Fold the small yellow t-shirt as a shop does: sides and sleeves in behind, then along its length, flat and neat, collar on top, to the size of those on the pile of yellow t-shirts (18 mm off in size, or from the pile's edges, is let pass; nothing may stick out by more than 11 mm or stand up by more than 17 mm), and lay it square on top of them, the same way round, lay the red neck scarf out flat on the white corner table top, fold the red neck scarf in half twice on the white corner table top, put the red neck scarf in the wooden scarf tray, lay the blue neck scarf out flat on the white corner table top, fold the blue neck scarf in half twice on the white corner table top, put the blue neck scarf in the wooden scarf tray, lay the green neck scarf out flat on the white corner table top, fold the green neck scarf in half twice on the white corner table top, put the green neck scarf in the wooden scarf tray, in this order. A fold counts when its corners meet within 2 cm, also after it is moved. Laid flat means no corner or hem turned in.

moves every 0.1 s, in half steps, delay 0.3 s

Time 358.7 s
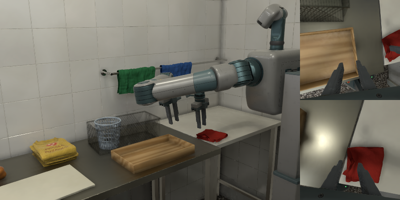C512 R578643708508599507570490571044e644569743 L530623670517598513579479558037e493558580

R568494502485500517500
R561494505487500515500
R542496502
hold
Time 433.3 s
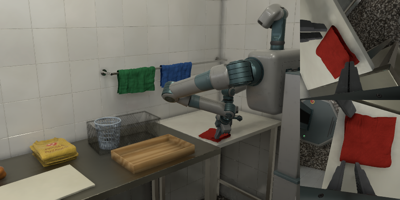C512 R621657724500600500432499573028e696569759 L598658696488581557516558420001e527575663

R502518498
R500518498
R500516498
R500514498
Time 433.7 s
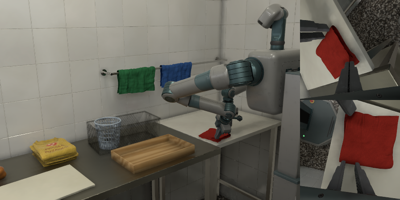C512 R621660724500600500432499573028e696571758 L598658696488581557516558420001e527575663

R502512498
hold
hold
hold
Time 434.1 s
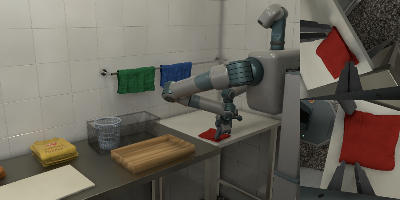C512 R621662724499600500431499573027e696572758 L598658696488581557516558421001e527575663

hold
R500500498
R498502496
hold
hold
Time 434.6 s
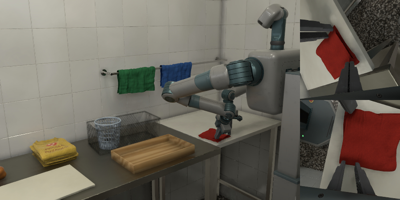C512 R621664724500600500432499573027e696573758 L598658696488581557516558420001e527575663

R500494498
R500488498
R500480498
R500476500
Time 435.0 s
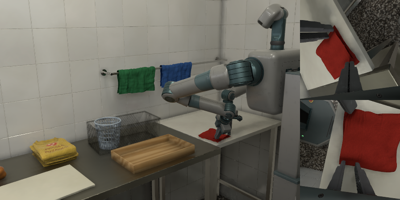C512 R621664724500600500432499573028e695573757 L598658696488581557516558420001e527575663

R498472500
R496472502
R496474502
R494478504
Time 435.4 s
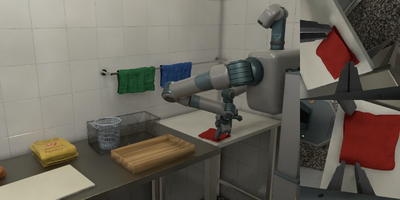C512 R621661724500600501432499573028e696572758 L598658696488581557516558421001e527575663

R487482509
R479486518
R464490531e472484502
R456492544
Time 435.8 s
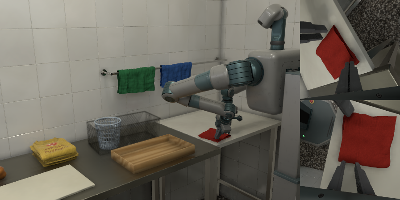C512 R620658725499600500432499573028e695570758 L598658696488581557516558420001e527575663

R454494544
R461496537
R474498524500500500500
R487502513
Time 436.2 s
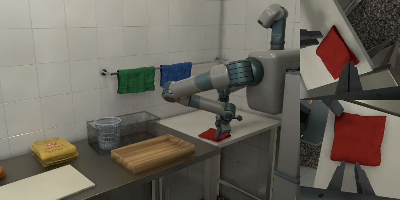C512 R614656731500600500432500573028e692568759 L598658696488581557516558421001e527575663

R494508504
R498514500
R500520500
R500524500
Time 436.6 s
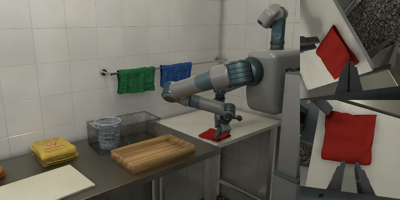C512 R610656735500600500432500573028e689567759 L598658696488581557516558420001e527575663

R502524500
R502524498
R502522498
R502518498
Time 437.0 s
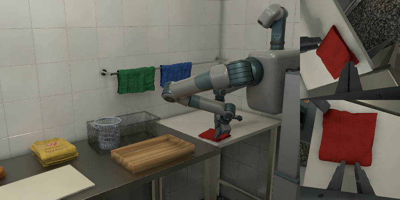C512 R610660735500600500431500573028e688569758 L598658696488581557516558420001e527575663

hold
hold
R502490498
R502474500
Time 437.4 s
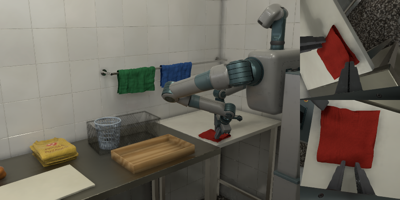C512 R610663735500600500432500573028e688571758 L598658696488581557516558420001e527575663

R504458502
R506450501
R512446503
R518444500502500502500
